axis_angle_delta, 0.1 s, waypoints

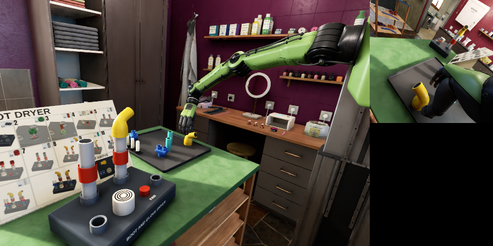R 110 -682 86, 0 1 -100, 93 36 0, 59, tips 15 10 124, 21 83 125, 4 84 126, -13 84 122. Base. Camera 867 -32 431, -71 -64 -30, -68 73 7

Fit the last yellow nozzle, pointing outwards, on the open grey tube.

position: 0.0 0.0 -4.0; rotation: 0.00 0.00 -1.00 13.3; gripper: 5.8; thumb: 0.0 0.0 0.0; index: 0.0 0.0 0.0; middle: 0.0 0.0 0.0; ring: 0.0 0.0 0.0
base: 0.0 0.0 0.0
